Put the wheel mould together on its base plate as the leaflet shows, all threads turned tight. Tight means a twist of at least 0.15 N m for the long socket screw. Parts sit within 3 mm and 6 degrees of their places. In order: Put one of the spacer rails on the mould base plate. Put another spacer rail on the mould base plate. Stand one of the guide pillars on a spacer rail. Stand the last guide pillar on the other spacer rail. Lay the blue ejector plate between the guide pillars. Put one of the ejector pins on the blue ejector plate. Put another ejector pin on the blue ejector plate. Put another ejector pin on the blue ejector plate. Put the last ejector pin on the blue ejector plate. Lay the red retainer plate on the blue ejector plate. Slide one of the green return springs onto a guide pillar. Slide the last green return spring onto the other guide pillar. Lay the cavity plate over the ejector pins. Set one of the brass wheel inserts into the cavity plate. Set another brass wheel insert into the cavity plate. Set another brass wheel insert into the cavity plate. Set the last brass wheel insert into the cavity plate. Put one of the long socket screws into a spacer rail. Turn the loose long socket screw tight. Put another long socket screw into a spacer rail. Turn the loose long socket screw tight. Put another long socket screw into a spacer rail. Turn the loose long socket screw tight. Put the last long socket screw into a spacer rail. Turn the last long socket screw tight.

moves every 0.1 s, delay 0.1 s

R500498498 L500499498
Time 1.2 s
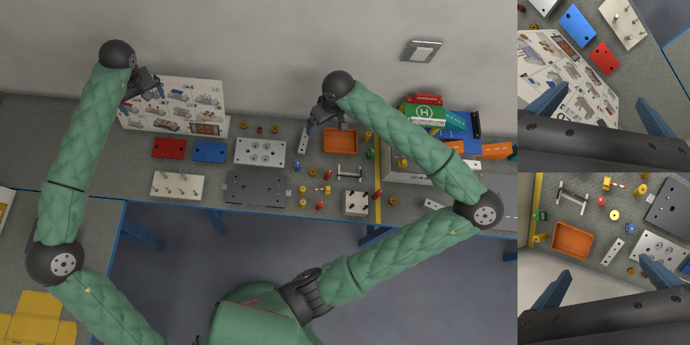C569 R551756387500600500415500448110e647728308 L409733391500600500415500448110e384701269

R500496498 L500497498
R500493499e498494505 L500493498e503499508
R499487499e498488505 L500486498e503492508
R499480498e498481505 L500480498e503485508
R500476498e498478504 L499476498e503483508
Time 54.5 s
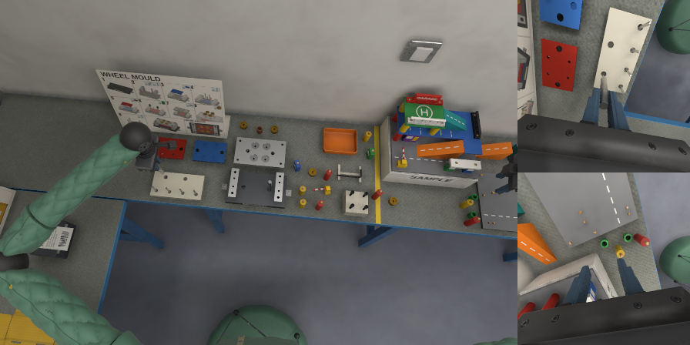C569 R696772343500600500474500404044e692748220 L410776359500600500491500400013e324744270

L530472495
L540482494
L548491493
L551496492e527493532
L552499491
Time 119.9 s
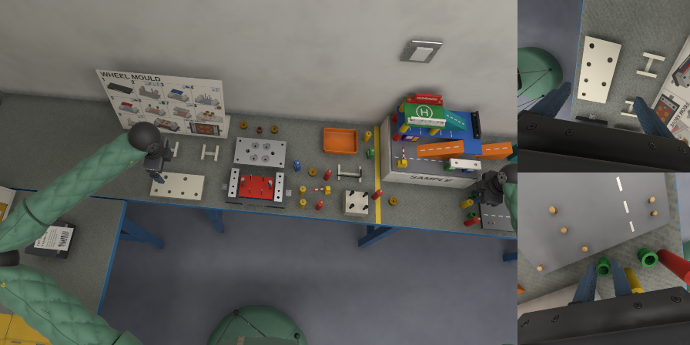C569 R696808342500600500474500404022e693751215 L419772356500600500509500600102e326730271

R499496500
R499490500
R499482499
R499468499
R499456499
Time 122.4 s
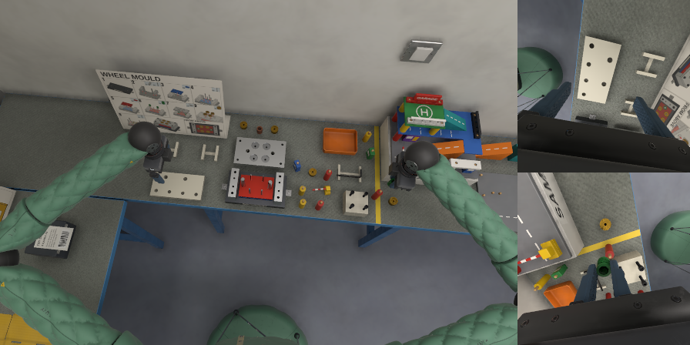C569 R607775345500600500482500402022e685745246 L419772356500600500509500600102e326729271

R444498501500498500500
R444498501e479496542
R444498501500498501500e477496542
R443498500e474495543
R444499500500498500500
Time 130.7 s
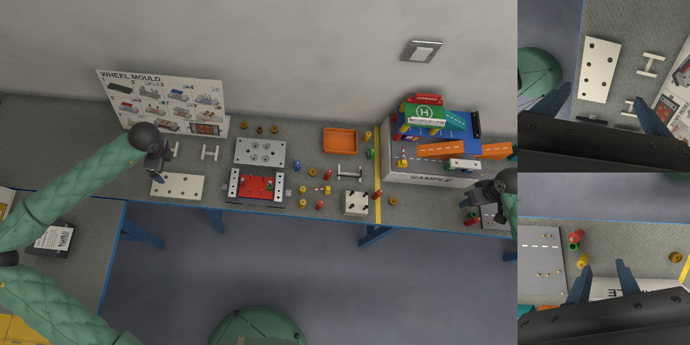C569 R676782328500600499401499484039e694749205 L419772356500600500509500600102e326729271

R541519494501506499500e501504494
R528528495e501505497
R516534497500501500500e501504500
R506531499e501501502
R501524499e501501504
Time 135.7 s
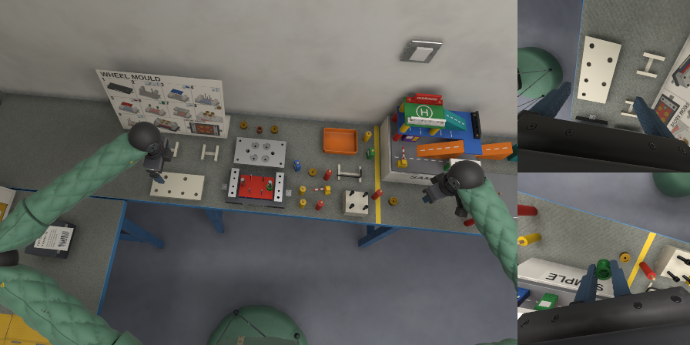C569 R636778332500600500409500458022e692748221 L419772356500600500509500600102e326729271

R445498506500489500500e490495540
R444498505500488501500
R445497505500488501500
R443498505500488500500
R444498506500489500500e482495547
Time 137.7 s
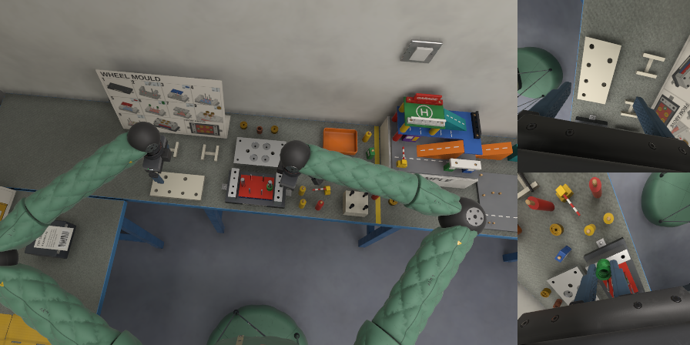C569 R521778346501600500471500404022e639739306 L418773356500600500509500600102e326729270

R446499505500489501500e451501530
R448499505501491501500e451501527
R450498505501493500500e450501525
R458501504500496500500e457503520
R468504503500498501500e467505514 Le503506506
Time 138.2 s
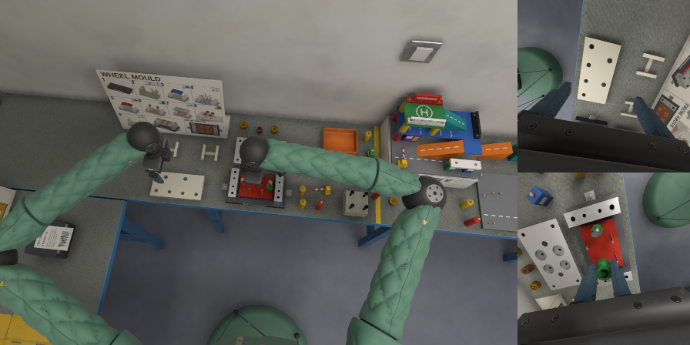C569 R493778349501600500489500401022e615738321 L418773356500600500509500600102e326729270

R483507501
R493508499
R499504499
hold
hold
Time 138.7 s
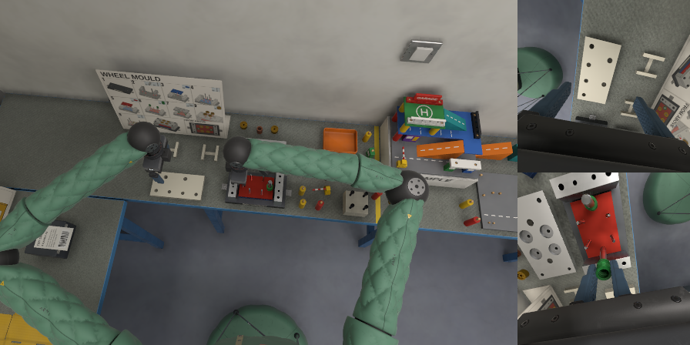C569 R483781350500600500490500400022e606739324 L418773356500600500509500600102e326730271

hold
hold
R502499499
R503499499
R503499499
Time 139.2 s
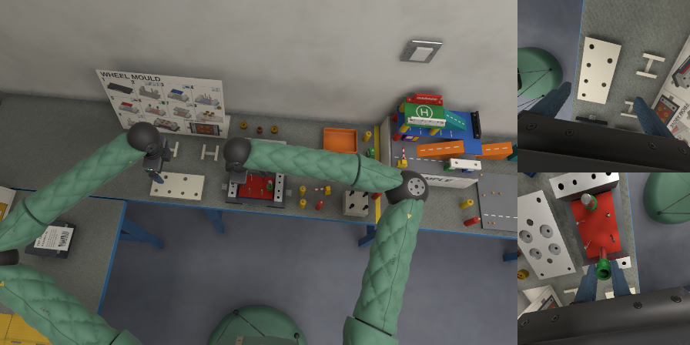C569 R483782350500600500490500400022e606740324 L418773356500600500509500600102e326730271

hold
hold
hold
R501502499
R500506499
R500510499
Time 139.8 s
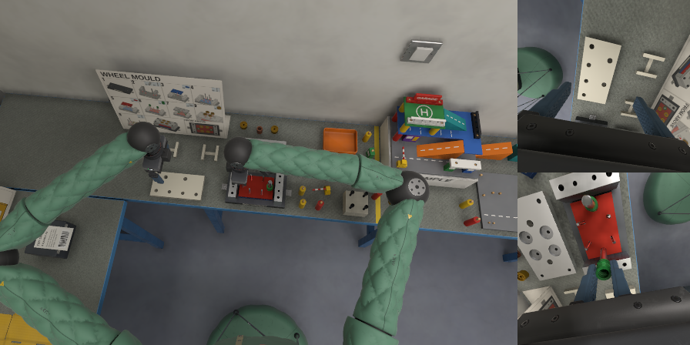C569 R484783350500600500490500400022e607740324 L418773356500600500509500600102e326730271

R501514499
R501523499
R501530499
R501530499
R501524499e498512501
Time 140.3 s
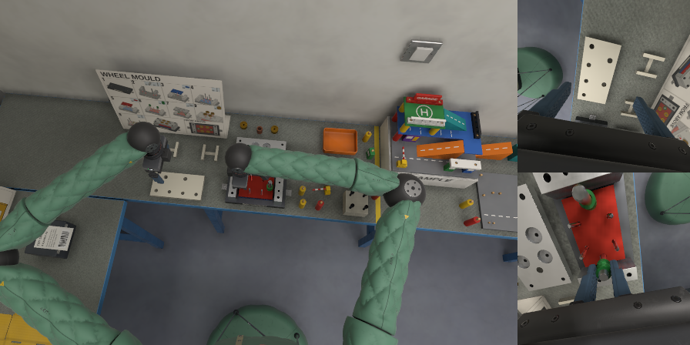C569 R484794350500600500490500400022e607746324 L418773356500600500509500600102e326730271

R501516499e498510501
R501509499e498508501
R501504499
hold
hold
R501500499500500500517 L501498499500500500508
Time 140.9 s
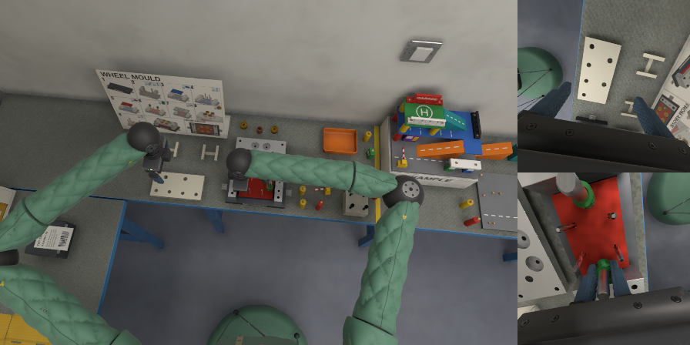C569 R484801350500600500490500400022e607750324 L418772356500600500509500600102e326730271

L501498499
hold
R501499499
R501497499 L501498499
R501491499
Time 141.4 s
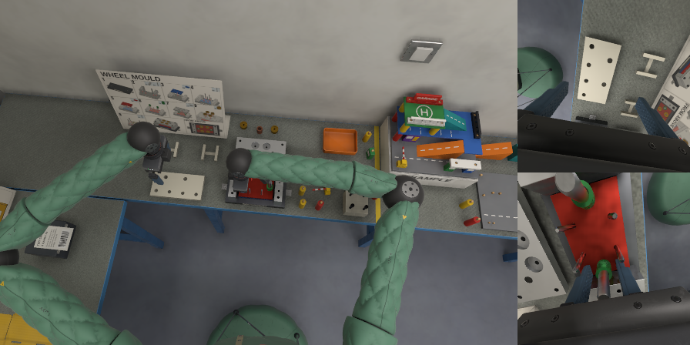C569 R484801350500600500490500400039e607750324 L418773356500600500509500600110e326730271

R501483499
R501471499
R501459499500501500500 L502498499
R505451499500505500500e497478500 L508498501500501500500
R509452498500510500500e503475497 L515498504500503500500
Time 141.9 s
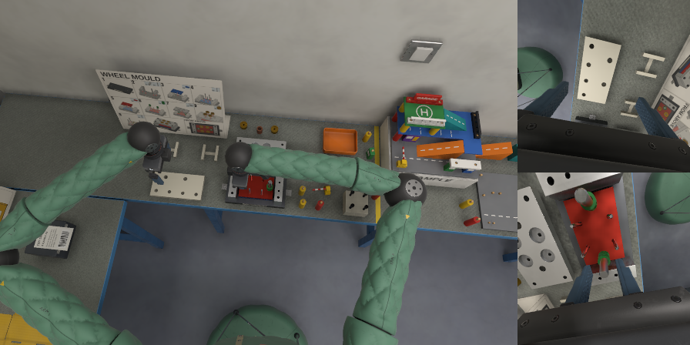C569 R484788350500600500489500401039e607745324 L419772356500600500510500600110e326730271

R515463498500517500500 L525498508500511501500
R520475497500523500500 L533499510500520501500
R524483497500528500500 L536498511501528500500e524498530
R526489497500529500500 L533499510501531500500e522498526
R527493496500531500500 L530498509500532500500
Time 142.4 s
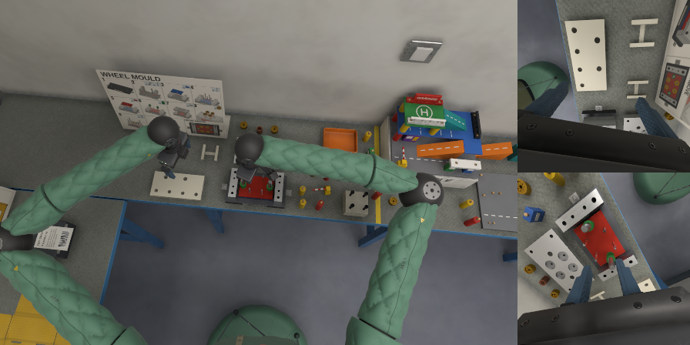C569 R493773349500600500453500412039e614735321 L433772361500600500540500591110e334729281

R529497495500532500500 L531499509500532500500
R530498496500532500500 L531498510500532499500
R530499496500532500500e523499487 L531498510500532500500
R530498496500532500500e523498486 L531498510500533500500
R530498496500533500500e522500486 L532499510501533500500
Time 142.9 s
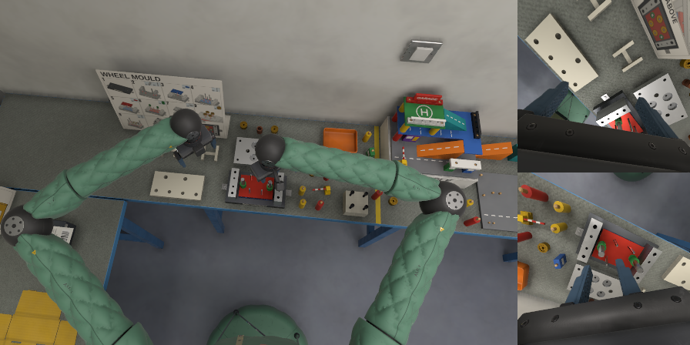C569 R508772347500600500412500452039e627733314 L448772367500600500585500553110e345728293

R530499496500532500500e523502485 L530499510501532500500
R530499496500532500500e522502485 L530498509500532500500
R531498496500533500500e522501484 L531498510500533500500
R530498495500532500500e521501484 L531498510500532500500
R529499496500531500500e520502484 L530499509500531500500
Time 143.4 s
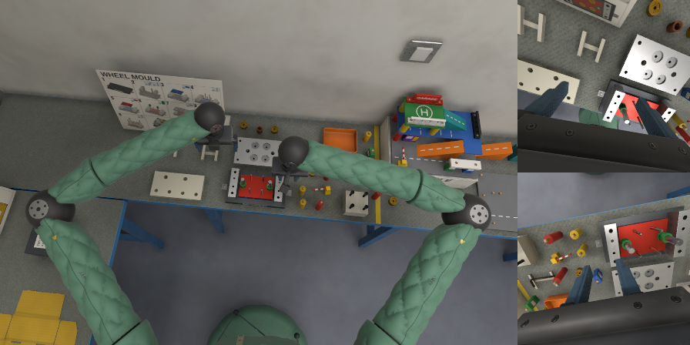C569 R524772346500600500400500509039e640731304 L464772373500600500600500497110e357729304

R529498496500532500500e521503483 L531499509500532499500
R529498496500533500500e519501483 L531499510501533499500
R529498496500533500500 L531498510501533500500
R529499496500532500500 L529498509501532500500
R529499496500532500500 L529498510500532500500
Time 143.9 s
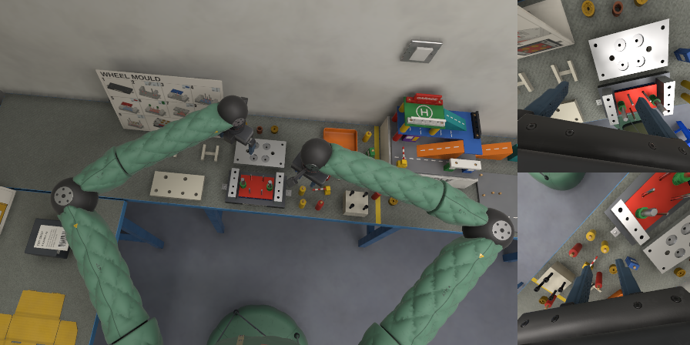C569 R541772344500600500426500567039e654731292 L482772379500600500578500438110e374730314

R528498496500532500500 L529499510500532500500
R528498496500532500500 L529499509500532500500
R528498496500533500500e516501481 L525499508500528499500
R528498496500532500500e515500481 L519500506500523499500e523503510
R529498496500531499500e516502480 L513503504501518499500e518504508
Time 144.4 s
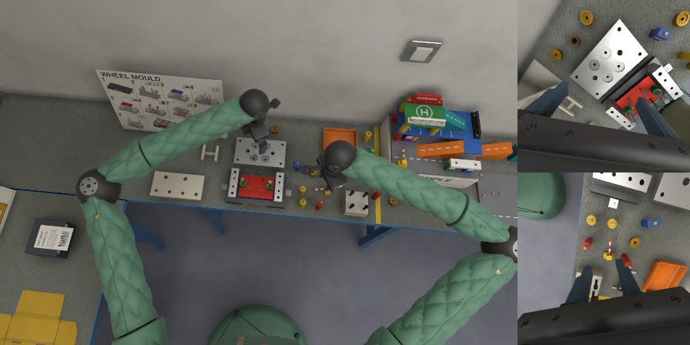C569 R555772343500600500470500595039e663732283 L495773384500600499540500408110e385731320

R530498496500529499500e516504480 L509507502501516500500
R531498496500522500500 L504515501500519500500
R530498496500514500500 L502523501500522500500
R523499496500507500500 L500534500500522500500
R514499497 L499542499500519500500
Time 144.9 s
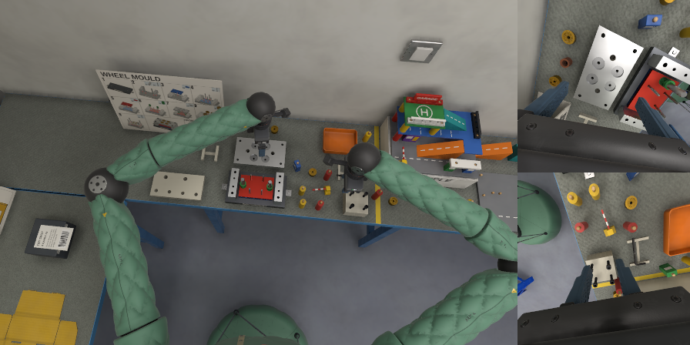C569 R571772341500600500509500600039e672733270 L499781385500600500505500400110e389734322

R506499498 L498540499500512499500
R501498499 L498535499
L499522499
L499513498
L500505498
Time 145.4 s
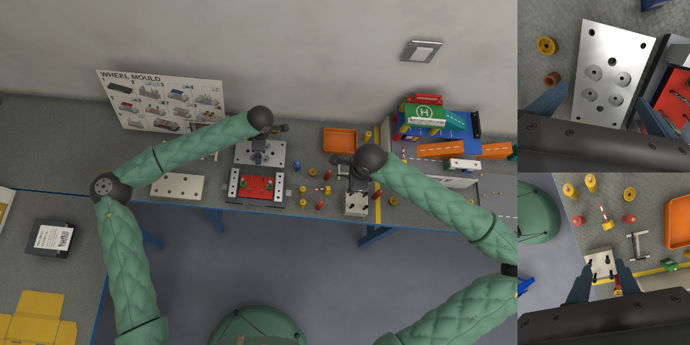C569 R573772341500600500510500599039e674734267 L499798385500600500491500400110e388745323

hold
hold
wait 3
R497498499
hold
hold
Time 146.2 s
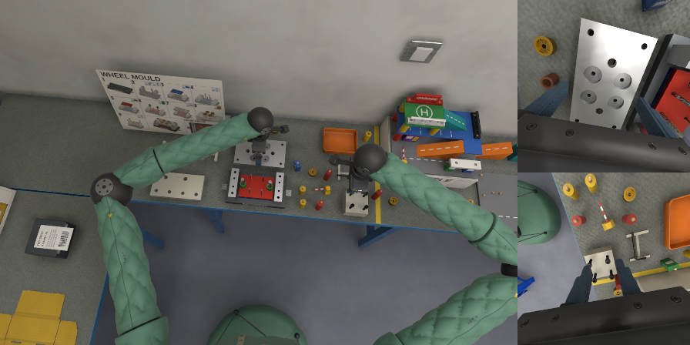C569 R573772341500600500510500599039e674734267 L499800385500600500491500400110e388746323

hold
L499500499501500497500
L499501498501500494500
L498502497501500491500
L499502497501500488500
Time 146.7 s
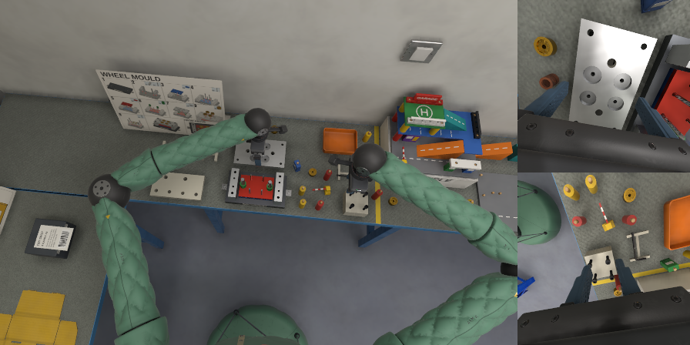C569 R573772341500600500510500600039e674734267 L499800385506600501491501400110e386747322

L499504497501501489500
L500505498501501490500
L500505498501500494500
L499506499
L500503500
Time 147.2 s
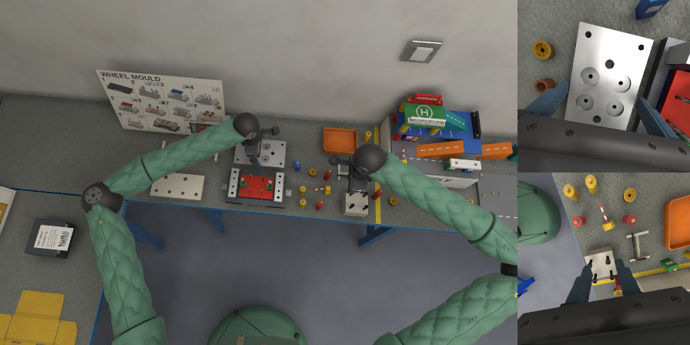C569 R573772341500600500510500599039e674734267 L499804384521598502491504401110e378755318

L500500502
hold
L499499501499500500500
L499500500498500500500
L499501501498500500500
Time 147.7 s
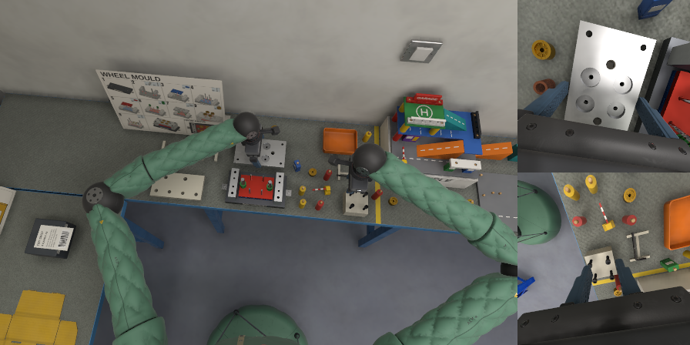C569 R573772341500600500510500600039e674734267 L499804385521598501491503400110e379755319

L499502501498500500500
L499504501498500501500
L499505500499500506500
L499506500500500511500
L500505500502500514500
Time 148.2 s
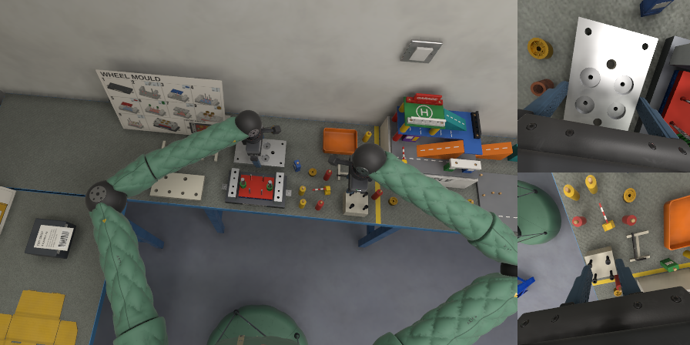C569 R573772341500600500510500599039e674734267 L499806385516599499491500400110e381755320

L500503499502500514500
L499502499501500509500
hold
L498499499500500501500
hold
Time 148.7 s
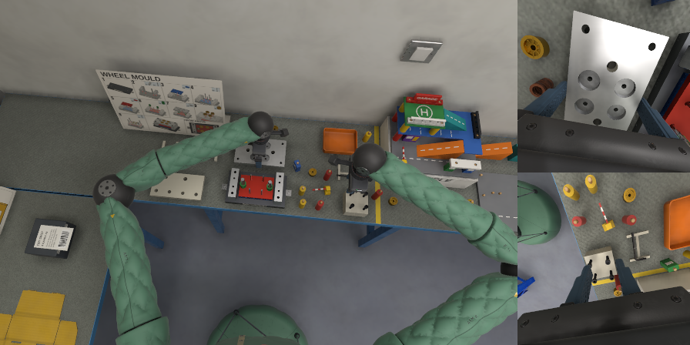C569 R573772341500600500510500600039e674734268 L499807385500600500491500400110e388750323

hold
L499499499500500500490
L499499499500500500490
L499499499500500500490
hold
L499498499
L499492499
L499483499
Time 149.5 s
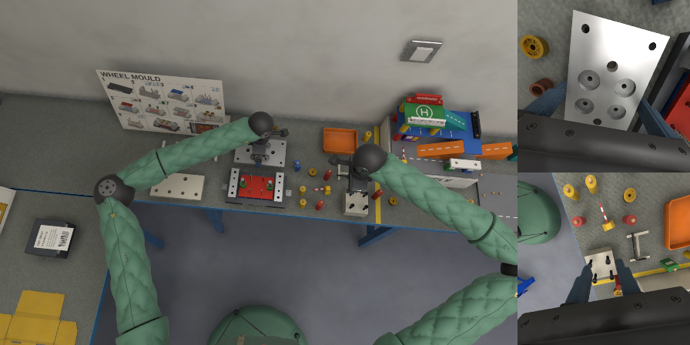C569 R573772341500600500510500600039e674734267 L499807385500600500491500400110e389749323

L499466499e506486502
L500453498e505479501
L500444495e504476500
L499446490e502480499
L497456481e497483497
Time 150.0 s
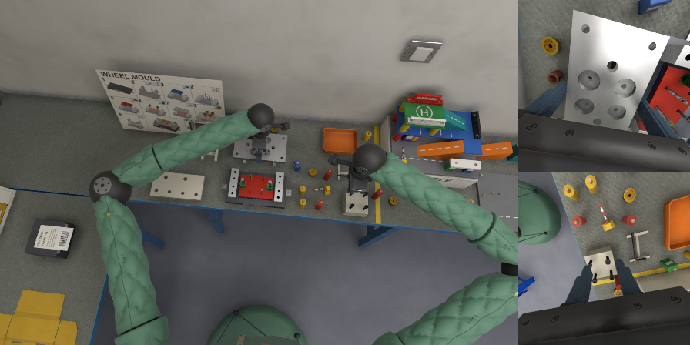C569 R573772341500600500510500600039e674733267 L499791384500600500491500400110e388741322

L496469470e493489496
L495481458e487495494
L495488450e484499493
L494494449e484501493
L495497449e484502493
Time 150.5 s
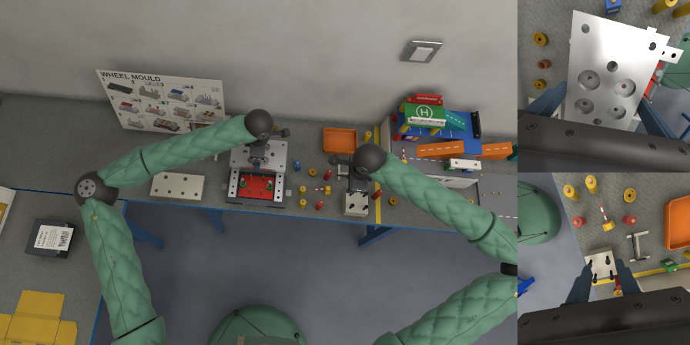C569 R573772341500600500510500600039e674734267 L497778368500600500491500400110e381734319

R499499499 L495500458e488505495
L497503469e492505497
L498505483e496505499
L499506492
L499504496
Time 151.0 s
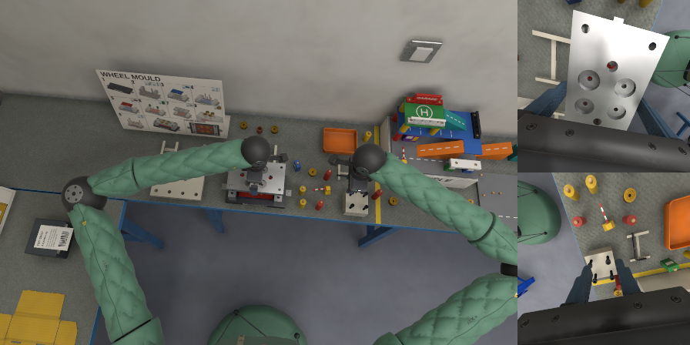C569 R573772341500600500510500600039e674734267 L496780349500600500491500400110e375735315

hold
hold
hold
L499499499
L499502499
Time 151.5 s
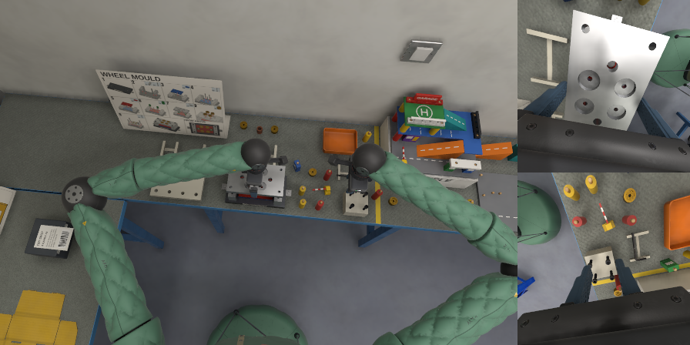C569 R573772341500600500510500600039e674734267 L496782349500600500491500400110e374736315

L499505499
L500505499
L500507499
L499508499
L499507499
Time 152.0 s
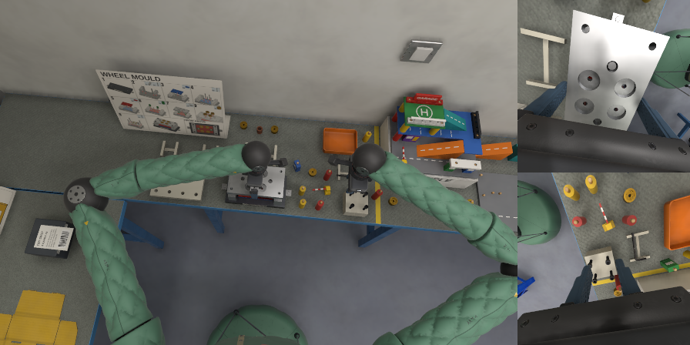C569 R573772341500600500510500600039e674734267 L496787349500600500491500400110e374738316

L499504499
hold
hold
hold
hold
L499499499
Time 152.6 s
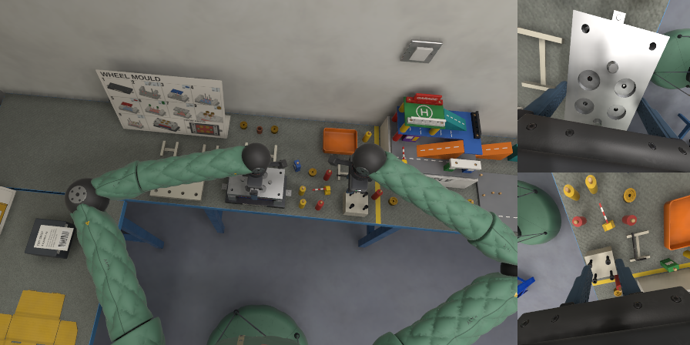C569 R573772341500600500510500600039e674734267 L496790349500600500491500400110e374740316

L499503499
L499505499
L499504499
L499504498
L499503498
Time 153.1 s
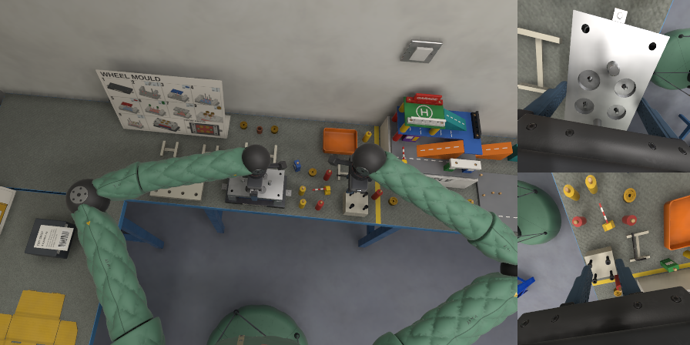C569 R573772341500600500510500600039e674734267 L496793349500600500491500400110e374742316

hold
hold
L499501499500500500510
hold
L499500499
L499494499
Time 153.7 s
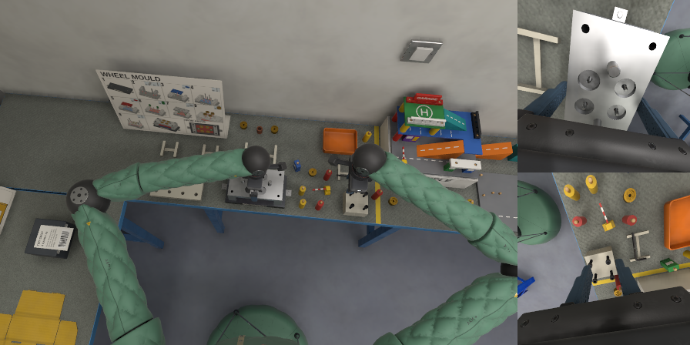C569 R573772341500600500510500600039e674734267 L496794349500600500491500400110e374743316

L499486499
L499474501
L499466504
L497470513501503501500e507484502
L494481524501507503500
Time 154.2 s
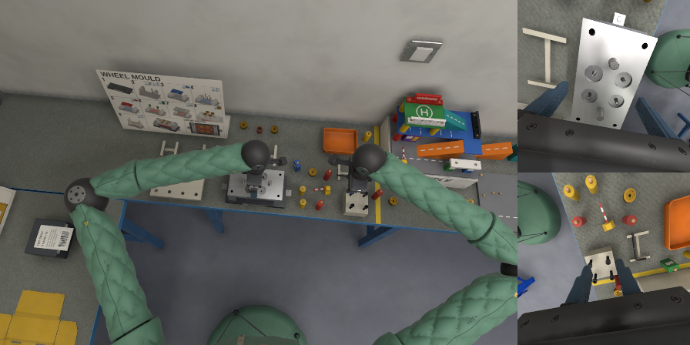C569 R573772341500600500510500600039e674734267 L495784350500600500491500400110e374739316

L490491537501513506500
L488496546502518509500
L487499551503521510500
L487499552504522510500
L487498552505522509500
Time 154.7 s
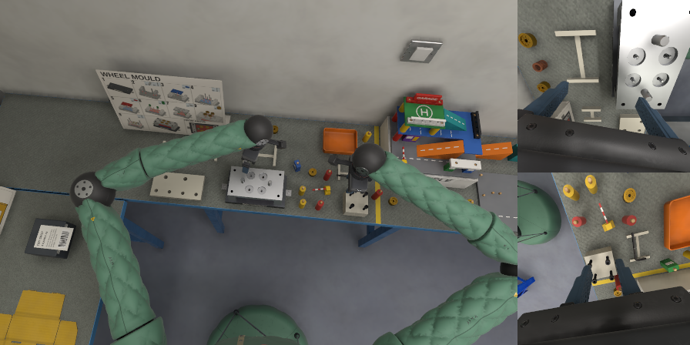C569 R573772341500600500510500600039e674734267 L490782372487599504463499407110e381733318

L487497554506523509500
L487497554507522509500
L488497554508522509500e518494506
L489499554509522508500e517496506
L489501551509520506500e513501505
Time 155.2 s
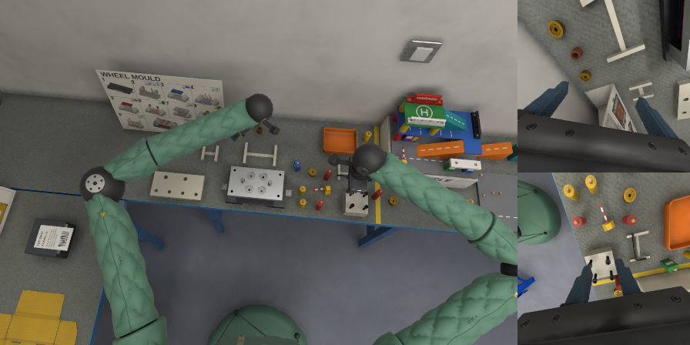C569 R573772341500600500510500600039e674734267 L484781400477595522430499429110e389729321

L491506541506515504500
L493510530504509503500
L496512518
L498510508
L498505501
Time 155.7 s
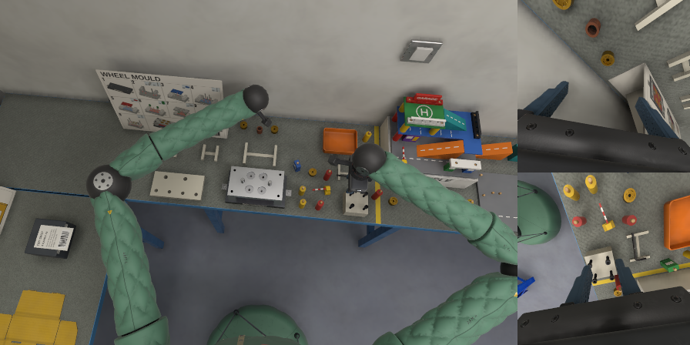C569 R573772341500600500510500600039e674734267 L481786417476591533418499443110e393730323

hold
hold
hold
L500506499500500499460
L500515498500500500460
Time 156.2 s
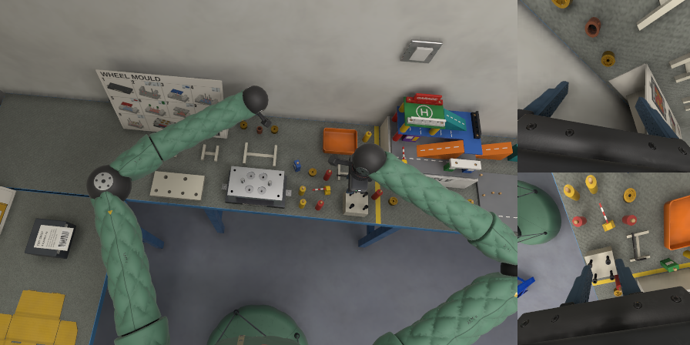C569 R573772341500600500510500600039e674734267 L481787418477591533418500443110e392731323

L500527498500500500460
L500535497501500500461
L499539498
L499533498
L500523498
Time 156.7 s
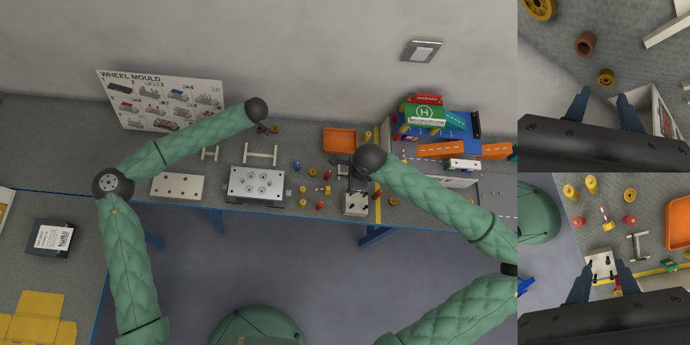C569 R573772341500600500510500600039e674734267 L481803417477591534418500443044e392738324

L500514499
hold
L499501499
hold
hold
L499498499500500500460
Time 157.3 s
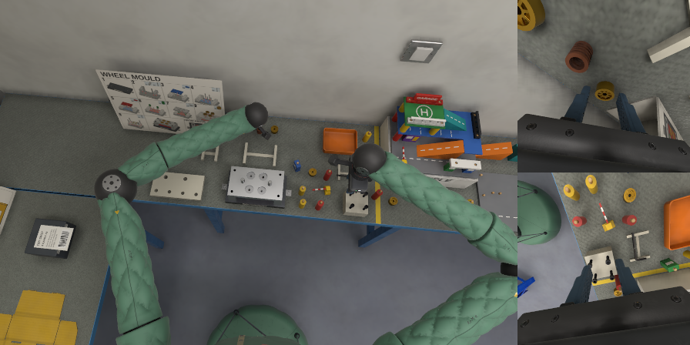C569 R573772341500600500510500600039e674734267 L482809417477591534418500443044e392742324

L499498499500500500460
L499498499500500500460
L499499499500500500471
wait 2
L499495499
L499488499
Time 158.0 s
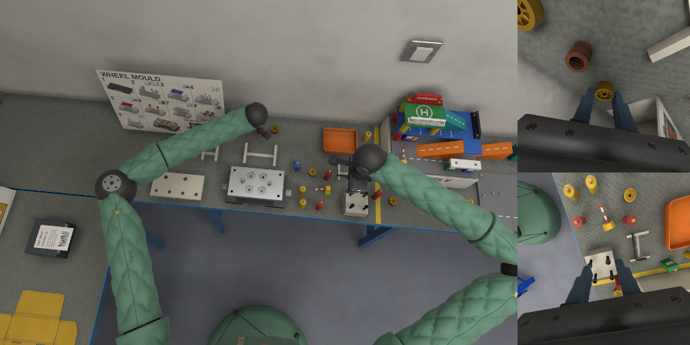C569 R573772341500600500510500600039e674734267 L481809417476591534418500443029e393742324

L500476499
L500463499
L499454498
L499448496
L500450489499499500500
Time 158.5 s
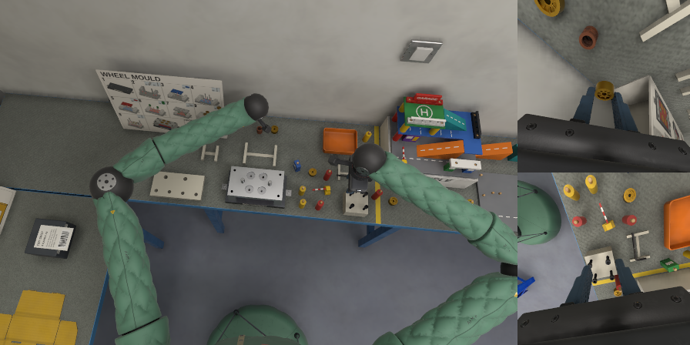C569 R573772341500600500510500600039e674734267 L482793417477591534418500443029e392736323

L501458480499497500500
L502470468498494500500
L503483456497492501500
L504492448497492502500
L504497445497491501500
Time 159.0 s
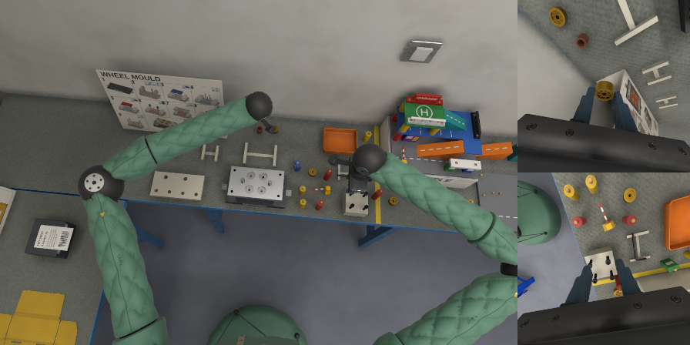C569 R573772341500600500510500600039e674734267 L483778402473592529423498436029e389726321

L504499443496491501500
L504500444496491501500e500487497
L505499444496491501500e503478496
L506498442497490501500e505472495
L505500443496490501500e505475495
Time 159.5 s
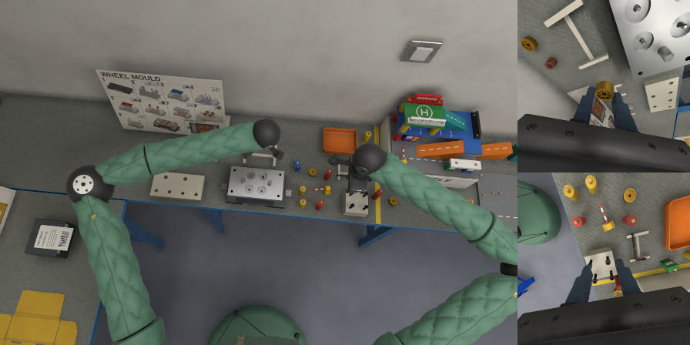C569 R573772341500600500510500600039e674734267 L486777373468593520434493425029e385719318

L505499445496491500500e505479496
L504500448496492500500e507477495
L503501455497493500500e507480496
L503505466498495500500e506493500
L502513478e505505504
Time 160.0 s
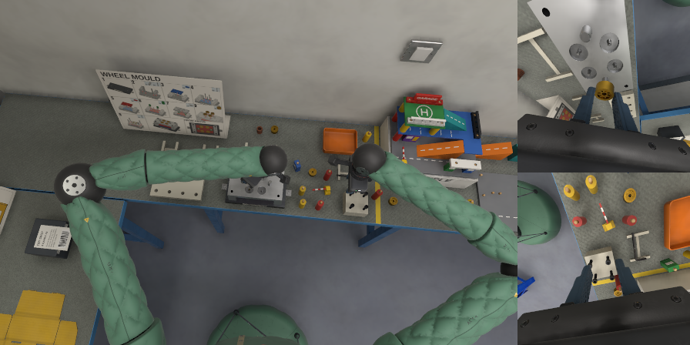C569 R573772341500600500510500600039e674734268 L488778347465593510446488417029e386705313

L501518488499499500500
L500516496
L499509499
L499503499
hold
